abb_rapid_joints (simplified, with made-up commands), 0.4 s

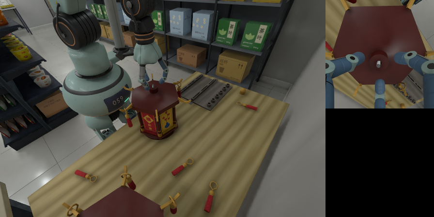R joints -10 4 142 -2 29 -91, 281 47 250, 0 0 -100, -20 98 0, 54, tips 0 -35 146, 30 17 147, -30 18 147. Torso joints 318. Base. Camera 615 -297 562, -47 55 -69, 81 59 -8
MoveAbsJ [-9.5,3.8,142.5,-1.6,29.4,-90.7], v10, fine, tool0;
g_MoveTo 53.8;
Set_thumb [0.0,-35.2,146.4];
Set_index [29.7,17.1,146.6];
Set_middle [-30.3,18.0,146.6];
Set_torso [317.6];
Set_base [0.0,0.0,0.0];

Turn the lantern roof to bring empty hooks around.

MoveAbsJ [-9.4,8.4,143.3,-1.9,23.9,-90.4], v80, fine, tool0;
g_MoveTo 54.2;
Set_thumb [0.0,-35.7,146.2];
Set_index [29.3,16.7,146.6];
Set_middle [-30.4,17.9,146.5];
Set_base [0.0,0.1,0.0];
